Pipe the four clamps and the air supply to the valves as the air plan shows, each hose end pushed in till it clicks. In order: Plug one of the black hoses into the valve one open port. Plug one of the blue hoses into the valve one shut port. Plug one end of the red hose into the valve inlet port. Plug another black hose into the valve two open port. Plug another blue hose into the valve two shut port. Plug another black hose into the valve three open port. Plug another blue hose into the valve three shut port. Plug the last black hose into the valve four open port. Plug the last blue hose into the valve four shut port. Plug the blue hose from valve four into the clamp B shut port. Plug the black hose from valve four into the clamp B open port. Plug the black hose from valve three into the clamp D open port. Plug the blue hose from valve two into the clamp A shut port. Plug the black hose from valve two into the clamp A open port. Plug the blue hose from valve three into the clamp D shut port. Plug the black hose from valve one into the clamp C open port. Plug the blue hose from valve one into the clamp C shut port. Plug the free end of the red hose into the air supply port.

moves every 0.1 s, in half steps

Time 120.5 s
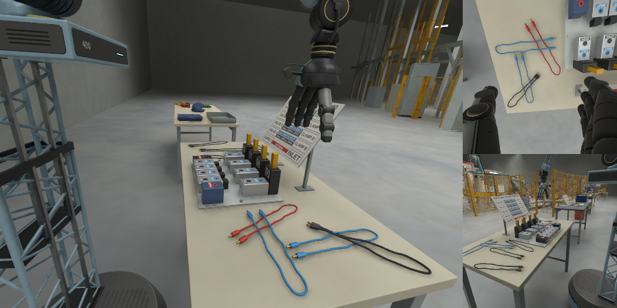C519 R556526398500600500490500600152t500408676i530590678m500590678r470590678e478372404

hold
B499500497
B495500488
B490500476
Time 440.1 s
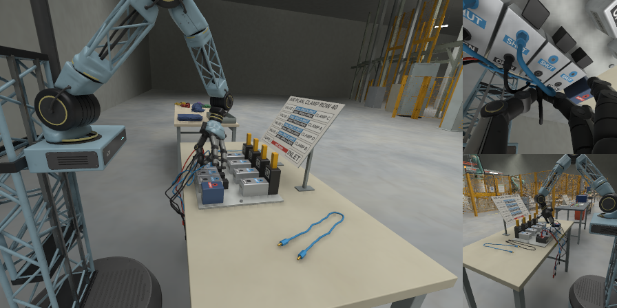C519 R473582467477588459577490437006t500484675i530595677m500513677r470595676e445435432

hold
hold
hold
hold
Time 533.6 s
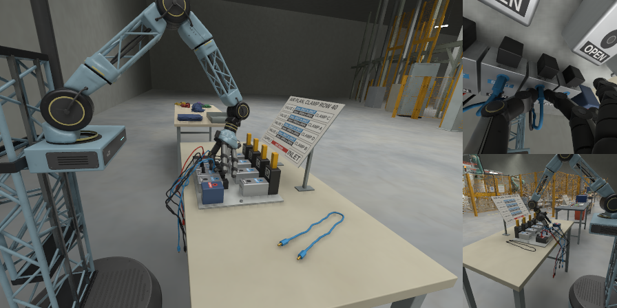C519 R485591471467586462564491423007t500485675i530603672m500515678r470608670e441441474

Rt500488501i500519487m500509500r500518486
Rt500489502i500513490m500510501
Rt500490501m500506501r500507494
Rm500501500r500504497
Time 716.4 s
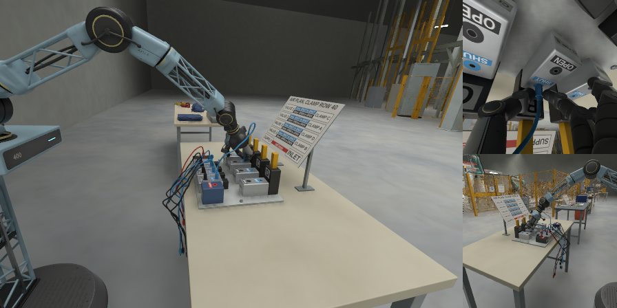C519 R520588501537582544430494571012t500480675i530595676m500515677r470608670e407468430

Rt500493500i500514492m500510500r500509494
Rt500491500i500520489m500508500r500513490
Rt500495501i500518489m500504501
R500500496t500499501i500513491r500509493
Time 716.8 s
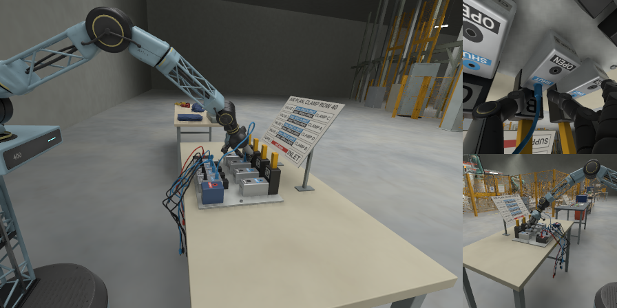C519 R520588501537582544430494571028t500473675i530615665m500523678r470619661e407468430

Ri500511492
R500490496t500502500i500508494r500504497
R496478496
R491458487i500501499r500501499
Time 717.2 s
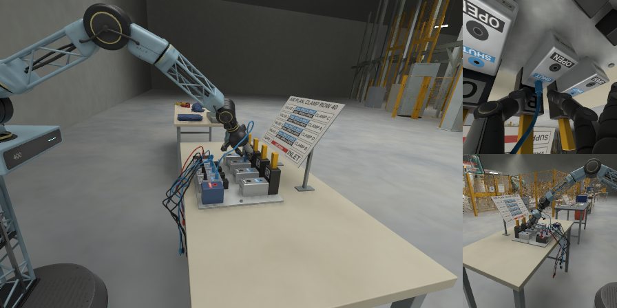C519 R519584501537582544430494571026t500474676i530624657m500523678r470623658e406466429

R484442475
R481424457r500502498
R478412437i500501499
R475410417e451430449
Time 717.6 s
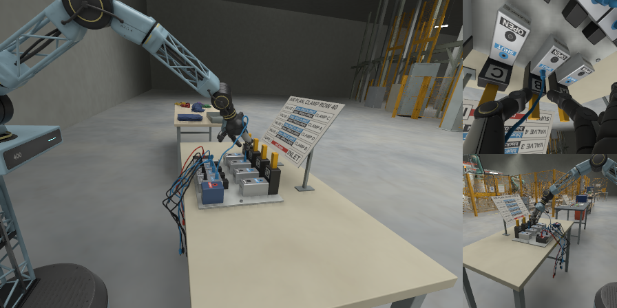C519 R515568490537582544430494571026t500474676i530624657m500523678r470623659e399454423

R470416402r500503497e446432441
R465426398
R465436394
R470448408
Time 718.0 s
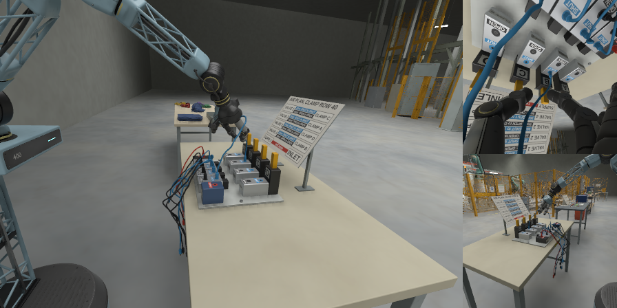C519 R508553468538582544430494571025t500475676i530625657m500523678r470623659e387441409

R479464431
R489480461
R497492482
Rt500499501
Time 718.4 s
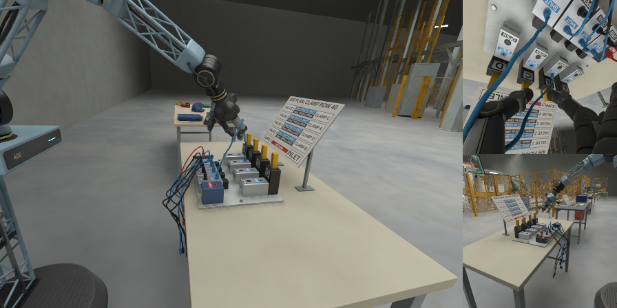C519 R505550461537582544430493571025t500476676i530625657m500523678r470623659e382437403

hold
Rt500498501
R496494498t500498500
R484494497t500498500
R468492496
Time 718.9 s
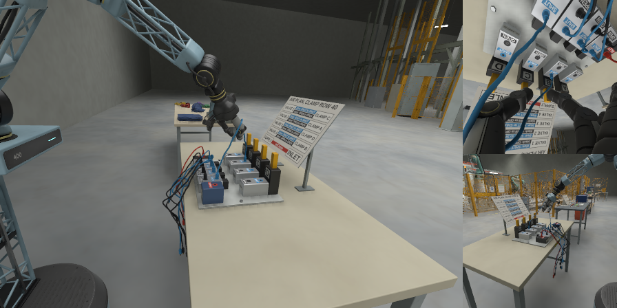C519 R504550461537582544430493571025t500475676i530625657m500523678r470623659e381436402

R448492495t500498500
R433494492
R423492493498500500500e446458502
R415494489496504504500
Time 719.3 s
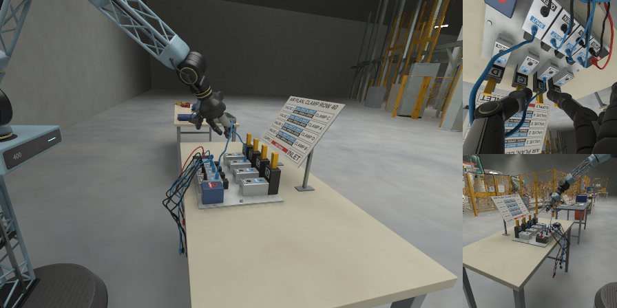C519 R490548459537582544430494571026t500474676i530625657m500523678r470623659e372429401

R403500484495508510500
R394502475491514515500t500501500
R386504467489518519500
R380504468489520519500
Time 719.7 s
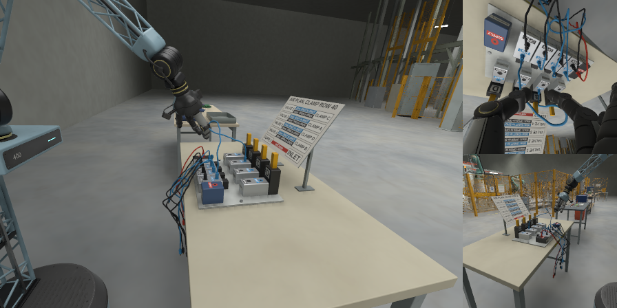C519 R468549454534587536438492578026t500474676i530625657m500523678r470623659e356418406

R381504464487522519500
R383506463487522519500
R384512465487522519500
R393528463485522519500
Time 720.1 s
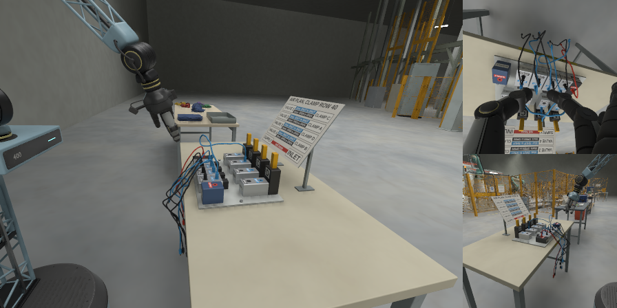C519 R442550447528593524453492588026t500474676i530625657m500523678r470623659e337410413

R407552460485524519500
R423572463485524517500
R436584466485522515500
R448576471487518513500
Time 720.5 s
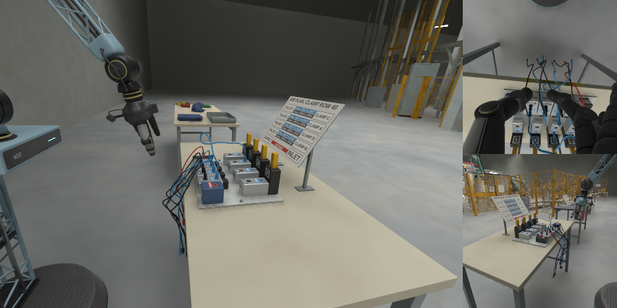C519 R426562439521597512467496594026t500474676i530625657m500523678r470623659e336410417

R463556480491514509500
R479532487494508504500
R492514495
hold
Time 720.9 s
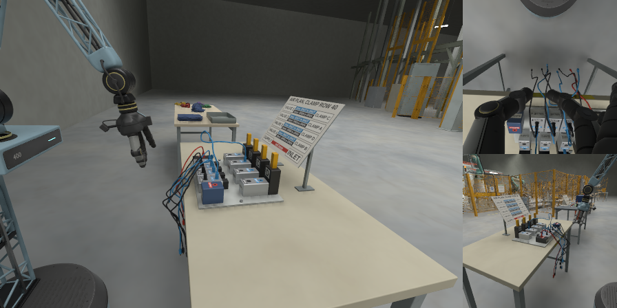C519 R419573435517598505476499597026t500474676i530625657m500523678r470623659e340411419

R500500500
hold
hold
hold
R500514496
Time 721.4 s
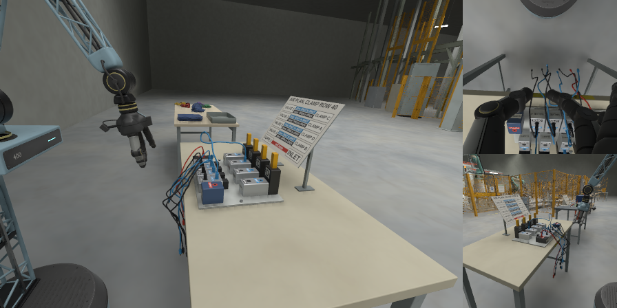C519 R419573435517598505476500597026t500474676i530625657m500523678r470623659e340411420

R497532490498500500500
R497560482498502498500
R496582476
R494602470500500498500
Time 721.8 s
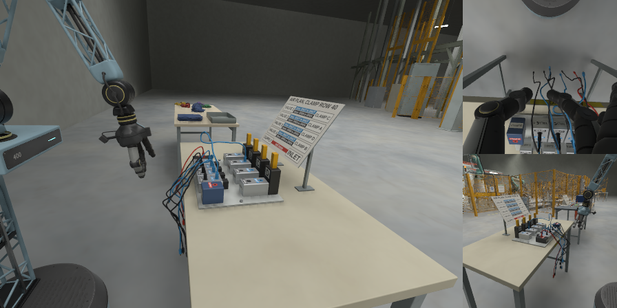C519 R419585432517598503476501597026t500474676i530625657m500523678r470623659e351416420

R494612466
R494614466502500498500
R494610468
R498606470504500496500
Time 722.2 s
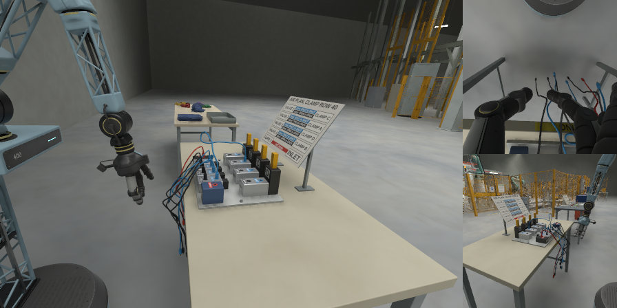C519 R418609425518598504476500597026t500474676i530625657m500523678r470623659e374430417

R505604478504500494500e596586464
R517602483505502492500e592592464
R532600492505502488500e588598468
R546598503507500484500
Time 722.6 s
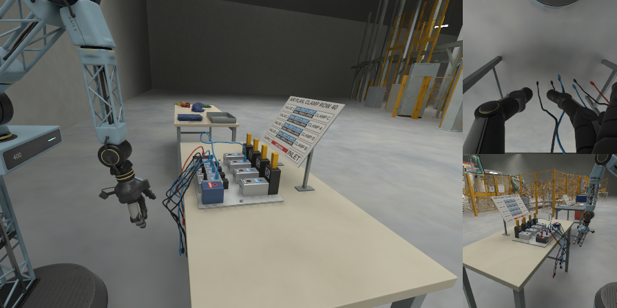C519 R422631421523597507477498597026t500474676i530625657m500523678r470623659e394449409

R559596510507500482500e577608481
R571596515509500479500e572612497
R576596521511500477500e566616494
R576594521510500475500e559620482
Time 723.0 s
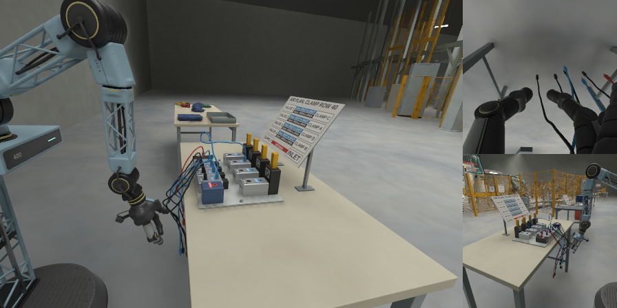C519 R436652424536592513477495597026t500474676i530625657m500523678r470623659e410473407

R569586518511502477500e546612475
R559574516509500481500e534600474
R545554513507500486500e522576474
R531536510507498490500e515552479
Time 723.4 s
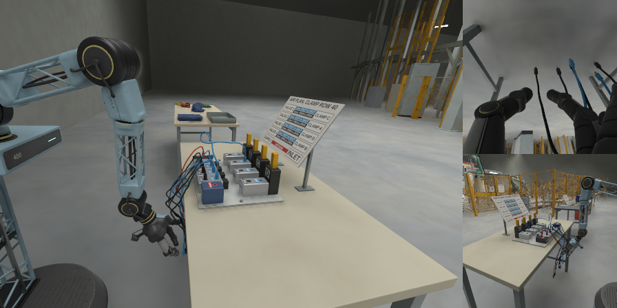C519 R449668428548586518476493597026t500474676i530625657m500523678r470623659e418493402

R514518505e507528486
R506506500502500498500
hold
hold
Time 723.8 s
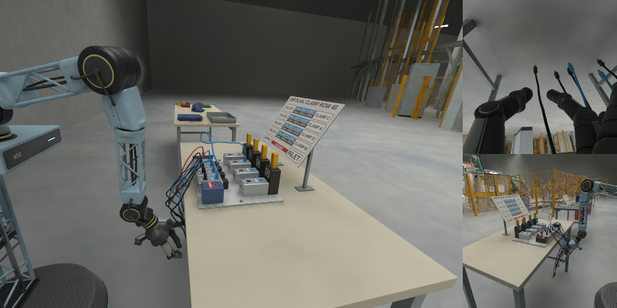C519 R451670428549585520476491597026t500474676i530625657m500523678r470623659e419497400

R500498500
hold
hold
hold
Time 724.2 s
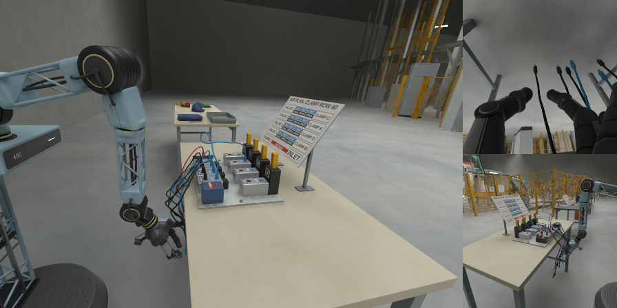C519 R451670428549585520476491597026t500474676i530625657m500523678r470623659e419497400

hold
hold
hold
hold
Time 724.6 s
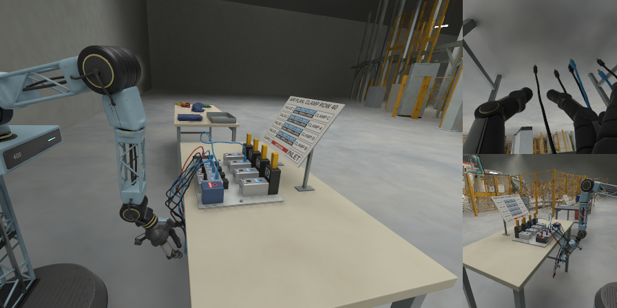C519 R451670428549585520476491597026t500474676i530625657m500523678r470623659e419497400

hold
hold
hold
hold
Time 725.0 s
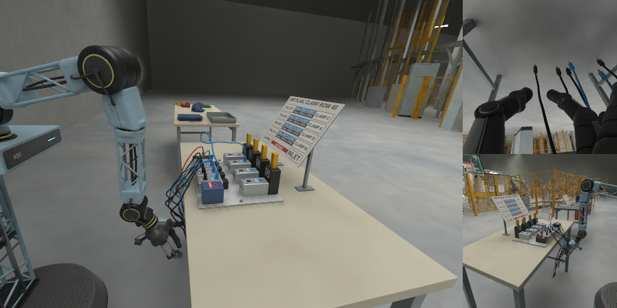C519 R451670428549585520476491597026t500474676i530625657m500523678r470623659e419497400

hold
hold
hold
hold
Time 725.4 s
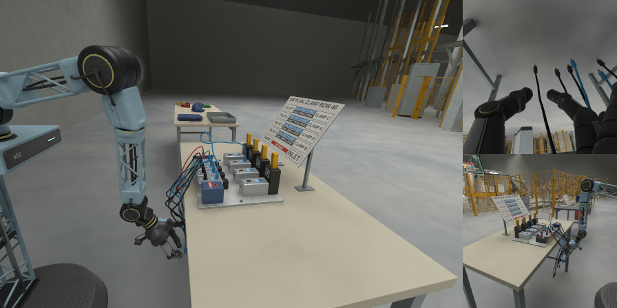C519 R451670428549585520476491597026t500474676i530625657m500523678r470623659e419497400

hold
hold
hold
hold
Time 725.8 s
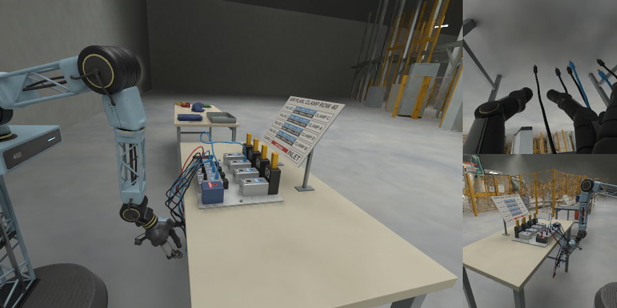C519 R451670428549585520476491597026t500474676i530625657m500523678r470623659e419497400

hold
hold
hold
hold
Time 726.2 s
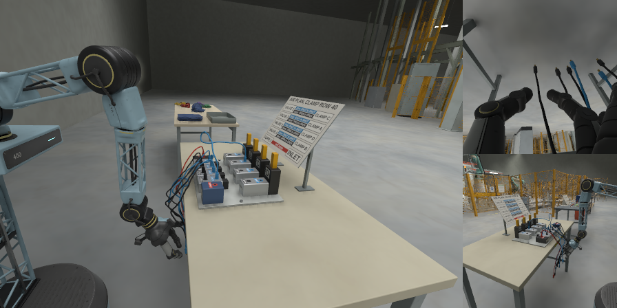C519 R451670428549585520476491597026t500474676i530625657m500523678r470623659e419497400

hold
hold
hold
hold
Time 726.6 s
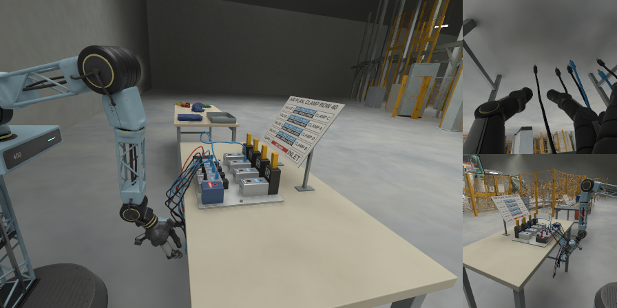C519 R451670428549585520476491597026t500474676i530625657m500523678r470623659e419497400

hold
hold
hold
hold
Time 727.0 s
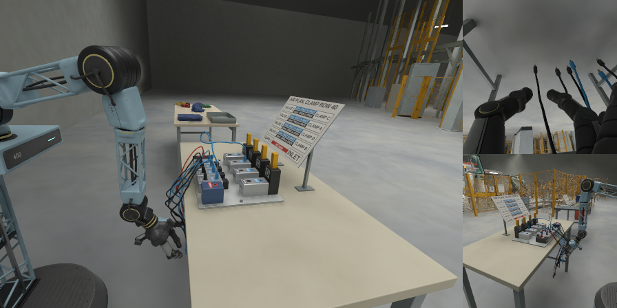C519 R451670428549585520476491597026t500474676i530625657m500523678r470623659e419497400

hold
hold
hold
R502512502500502498500
